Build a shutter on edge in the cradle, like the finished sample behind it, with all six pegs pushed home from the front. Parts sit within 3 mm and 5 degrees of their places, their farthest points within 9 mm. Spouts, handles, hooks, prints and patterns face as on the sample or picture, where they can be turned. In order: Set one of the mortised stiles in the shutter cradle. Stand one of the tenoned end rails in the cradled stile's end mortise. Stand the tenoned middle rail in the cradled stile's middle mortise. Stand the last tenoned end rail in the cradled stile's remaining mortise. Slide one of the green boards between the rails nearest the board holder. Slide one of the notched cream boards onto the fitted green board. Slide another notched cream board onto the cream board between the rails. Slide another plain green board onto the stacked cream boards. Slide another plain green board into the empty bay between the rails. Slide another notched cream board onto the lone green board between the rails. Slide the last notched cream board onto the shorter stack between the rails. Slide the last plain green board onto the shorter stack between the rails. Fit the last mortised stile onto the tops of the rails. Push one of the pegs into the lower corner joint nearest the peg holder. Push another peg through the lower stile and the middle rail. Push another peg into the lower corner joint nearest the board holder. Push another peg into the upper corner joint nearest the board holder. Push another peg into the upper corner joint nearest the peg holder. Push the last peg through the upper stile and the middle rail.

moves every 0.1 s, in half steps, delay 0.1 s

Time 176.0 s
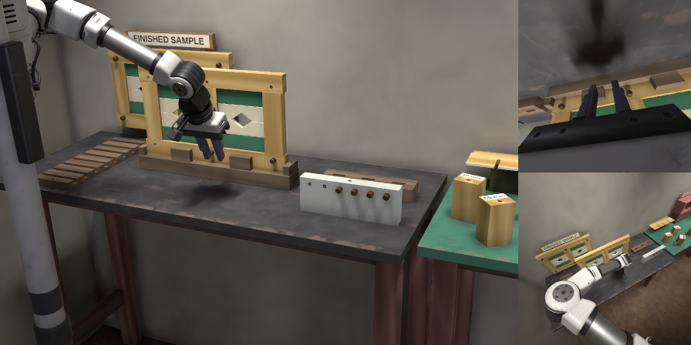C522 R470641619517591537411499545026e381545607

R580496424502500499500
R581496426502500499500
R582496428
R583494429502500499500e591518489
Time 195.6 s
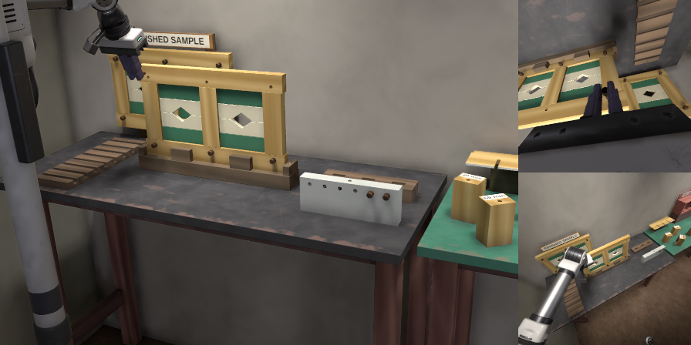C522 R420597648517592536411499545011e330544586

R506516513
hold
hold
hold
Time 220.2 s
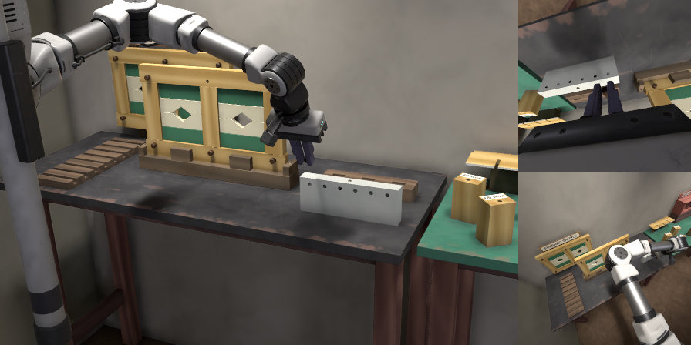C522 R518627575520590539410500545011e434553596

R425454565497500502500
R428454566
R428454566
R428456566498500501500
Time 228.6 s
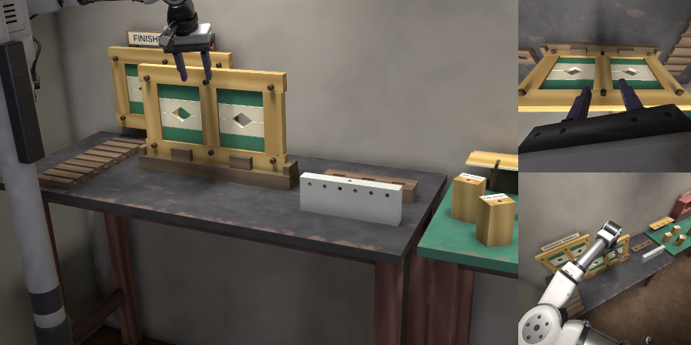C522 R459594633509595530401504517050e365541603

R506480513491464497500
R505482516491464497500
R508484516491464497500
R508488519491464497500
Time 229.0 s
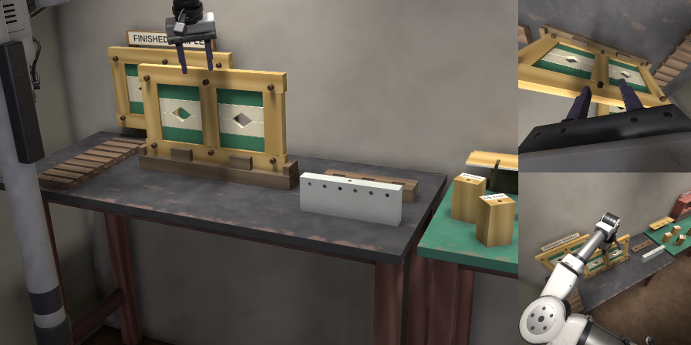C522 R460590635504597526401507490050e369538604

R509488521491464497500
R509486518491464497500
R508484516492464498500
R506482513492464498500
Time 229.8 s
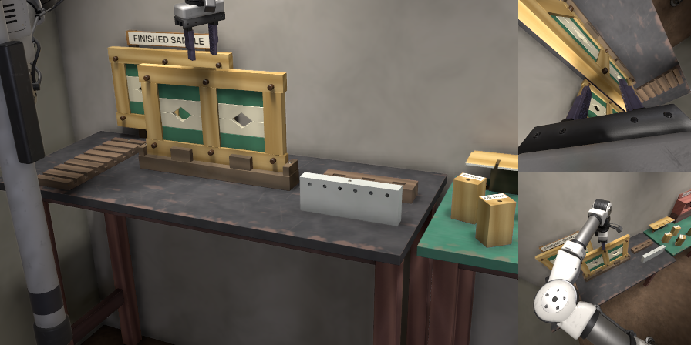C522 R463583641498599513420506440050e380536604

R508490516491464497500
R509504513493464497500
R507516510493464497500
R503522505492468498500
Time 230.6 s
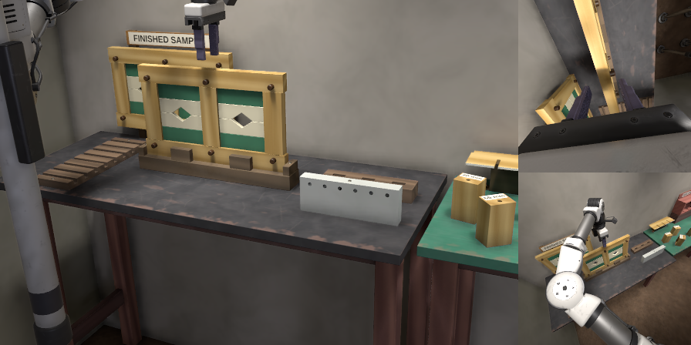C522 R466586645499600501455500411050e386539606

R500508500
hold
hold
hold
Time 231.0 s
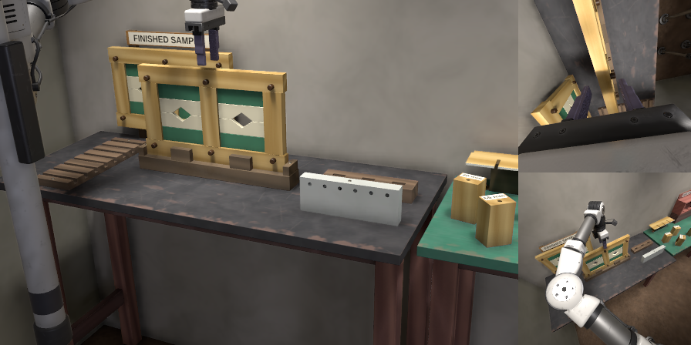C522 R466588645499600501455500411050e385540606

R500518500499500498500
R497536499
R497542499
R500536500
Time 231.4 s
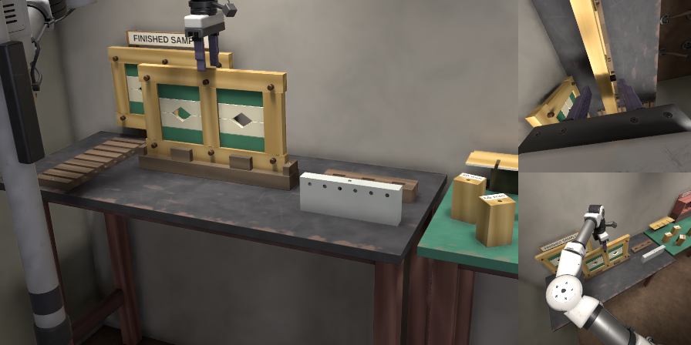C522 R465593645500600500455500411050e384541606

R500522500
hold
hold
hold
R502500499500498500460
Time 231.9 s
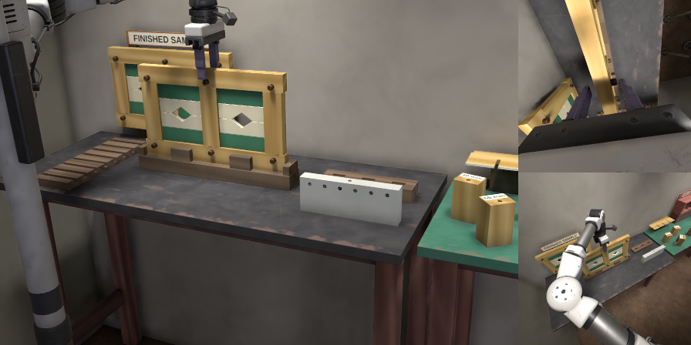C522 R465597645500600500455500411050e384544607

R500500500500498500460
R500500500500500500460
R500500500500500500460
R500500500500500500465
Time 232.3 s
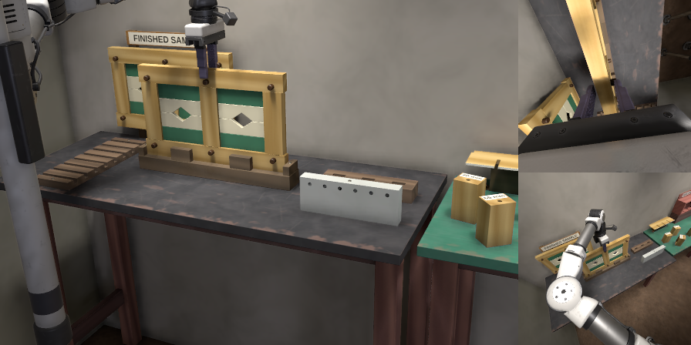C522 R465597645500600500455500410027e384544607

hold
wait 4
R499500498
R501500497
hold
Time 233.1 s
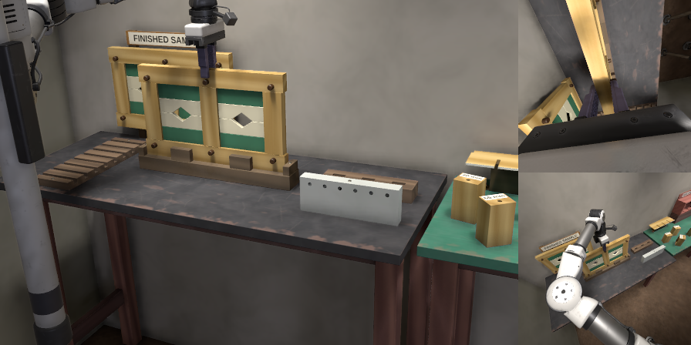C522 R465597644500600501456500410023e383544607

hold
hold
R500500500500500500523
hold
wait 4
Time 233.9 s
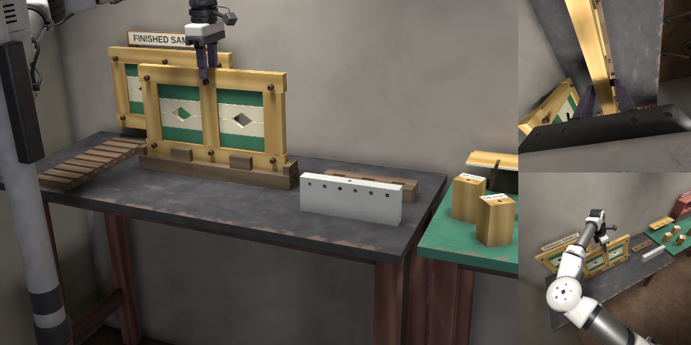C522 R465597644500600500456500410043e383544607

hold
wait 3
R499482498
R499462496
R496438491
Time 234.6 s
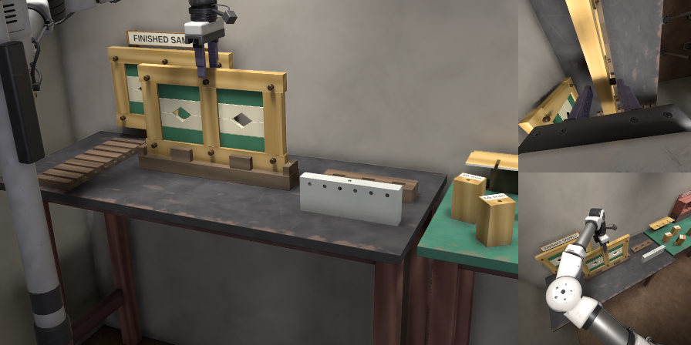C522 R465594644500600501456500410046e383543607

R494424483
R486418471
R480424458
R473442448
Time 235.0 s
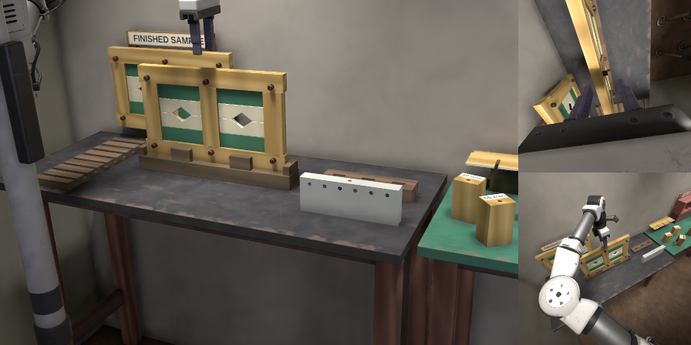C522 R463579640500600501456501410046e382536604

R474462445
R479480456
R485490469
R492498484
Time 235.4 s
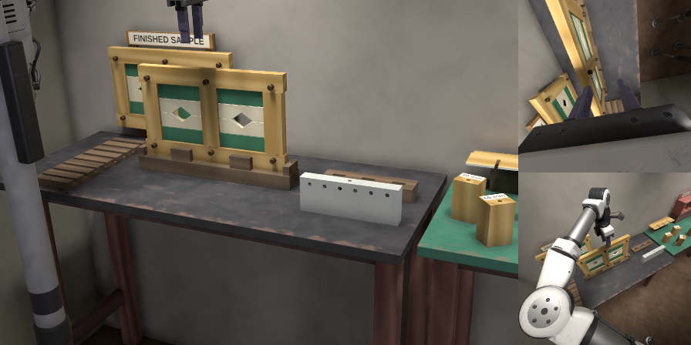C522 R458572630500600501456501410046e375530601

hold
hold
hold
hold
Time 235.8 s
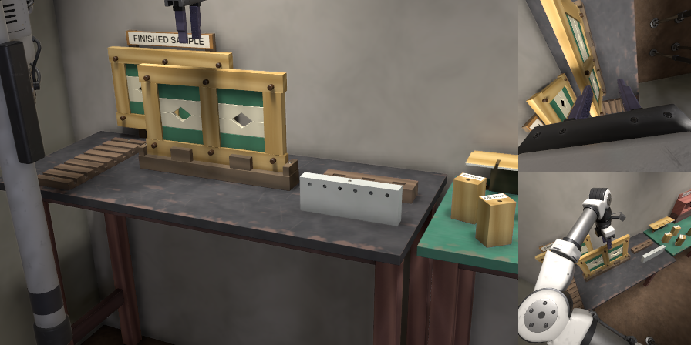C522 R458572629500600501456500410046e373530601

hold
R510506520
R520514542
R529536560
R531560566
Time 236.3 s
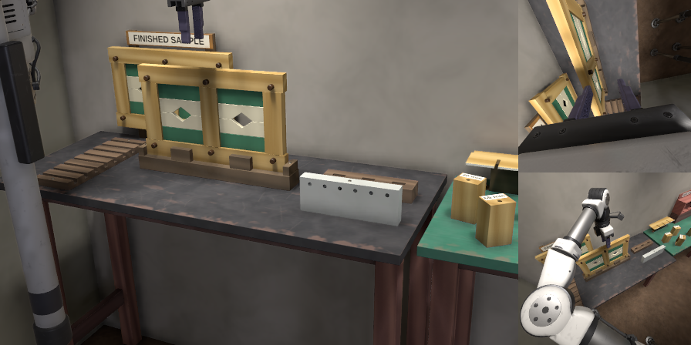C522 R460573632500600500456500410046e377531602

R525582557500502500500
R518592538
R509582521
R504562507
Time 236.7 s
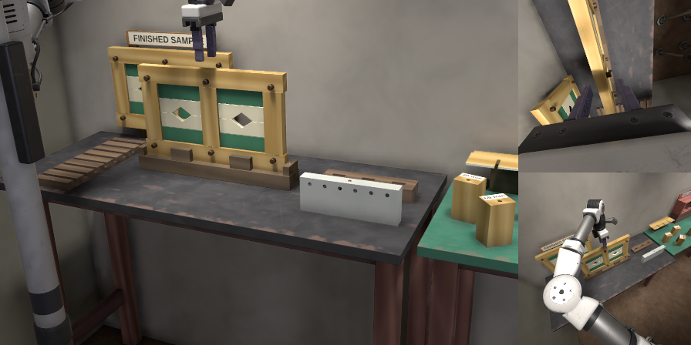C522 R465588644499600500455499411046e384540606

R501534502
R500512500
hold
R500500500500500500460
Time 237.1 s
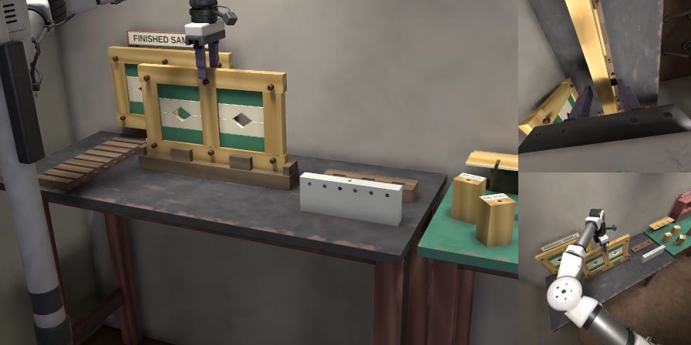C522 R466597645500600500455500411046e384544607

R500500500500500500460
R500500500500500500460
hold
R500500500500500500460
hold
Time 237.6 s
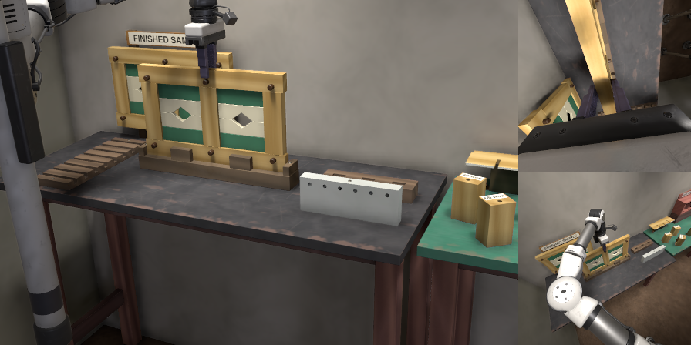C522 R465597645500600500455500411023e384544607

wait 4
R500496500
R499494498
hold
hold
R499498498
R500500500500500500523
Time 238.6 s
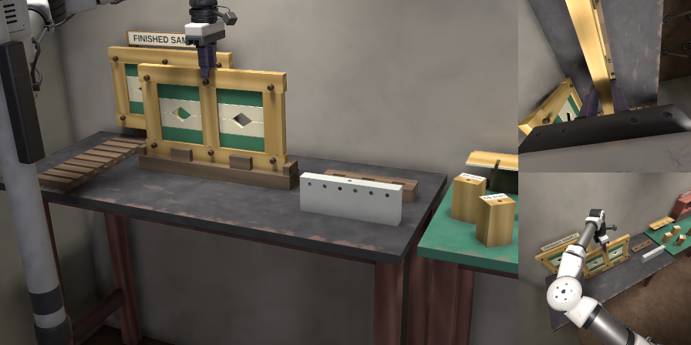C522 R465597644500600500455500411023e383544607

hold
hold
hold
hold
hold
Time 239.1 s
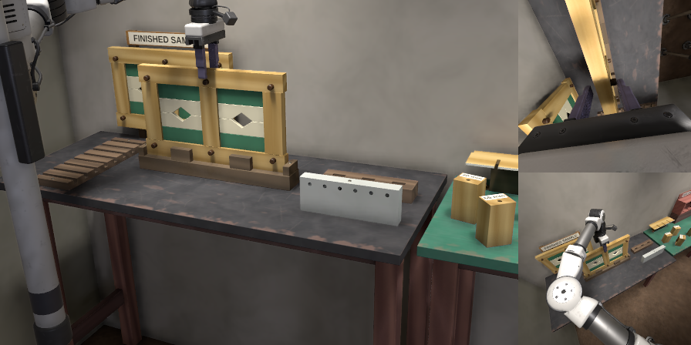C522 R465596644500600500455500411046e384544607

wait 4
R499480498
R498456497
R494428487
R489414476
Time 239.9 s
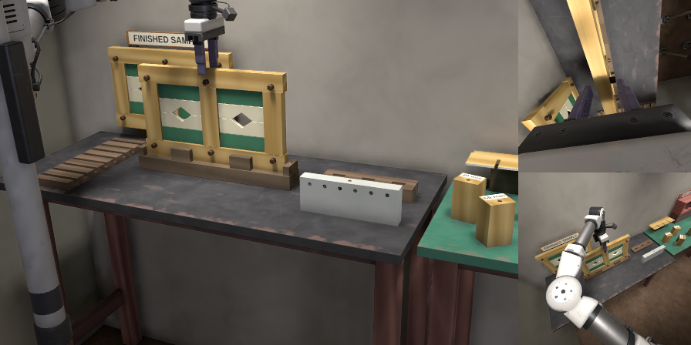C522 R465593644500600500455500411046e384542607

R480412458
R473422444
R468442433
R468460433
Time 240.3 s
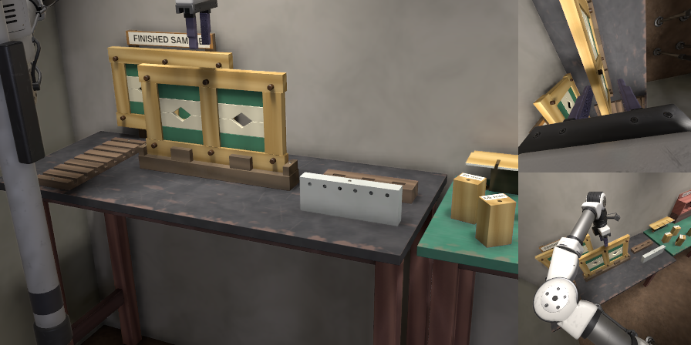C522 R462575636500600501455500411046e379533603

R474476445
R482488462
R490496480
hold
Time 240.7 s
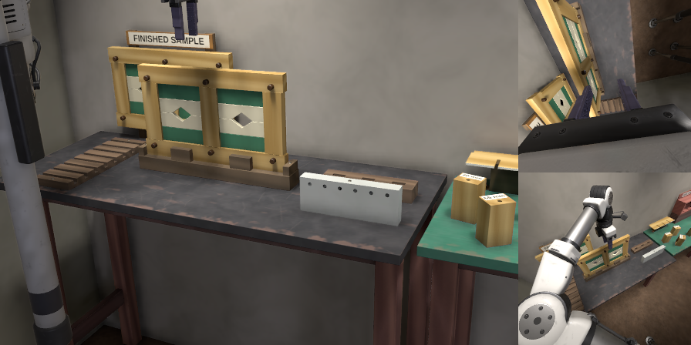C522 R456569625500600501455501411046e371529600

hold
hold
hold
hold
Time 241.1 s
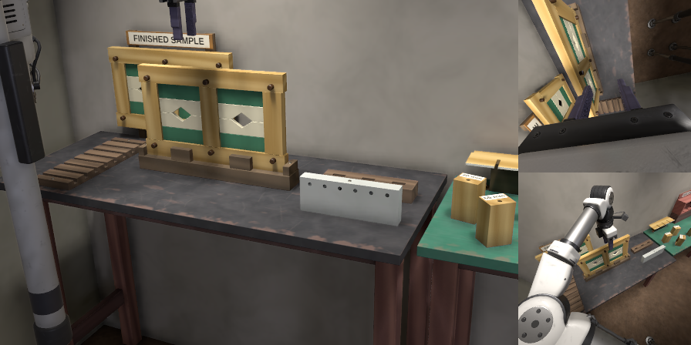C522 R456569624500600500455500411046e371528599

hold
hold
hold
hold
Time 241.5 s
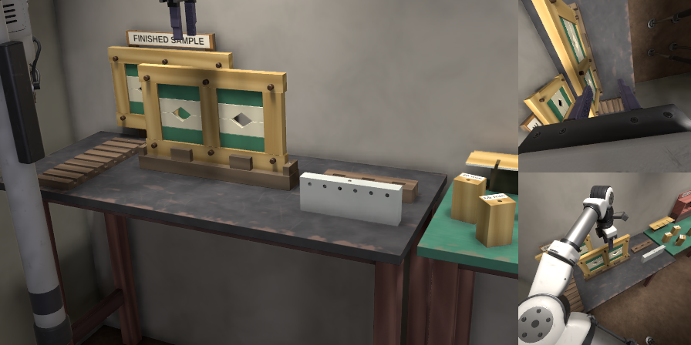C522 R456569624500600500455500411046e371528599

done
